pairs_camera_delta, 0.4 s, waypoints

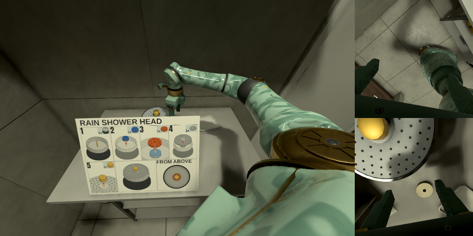R -11 -22 642, 0 74 67, 37 -62 69, 68. L -470 233 32, 0 74 67, 76 -44 48, 110. Base. Head -41 42. Camera 545, 0 -74 -67

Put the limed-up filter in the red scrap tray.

R: position x=+66 y=+63 z=+46 rotation rx=-0.2 ry=-10.9 rz=-9.8 | L: rotation rx=+0.0 ry=+0.0 rz=+0.0 | base forward=+0 left=+0 turn_left=+0.0
